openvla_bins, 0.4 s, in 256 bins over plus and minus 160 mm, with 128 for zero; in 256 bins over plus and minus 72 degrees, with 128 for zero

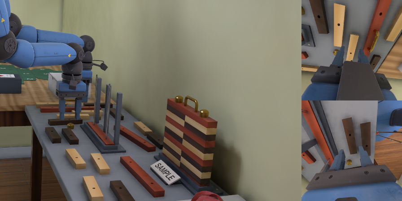R -288 55 1602, -9 97 23, -91 1 -41, 44. L -284 -11 1882, -9 97 23, -34 -24 91, 44. Base. Camera 520, 9 -97 -23

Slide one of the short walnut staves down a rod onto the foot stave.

126 139 131 127 128 127 120 128 128 128 128 128 128 120 128 128 128
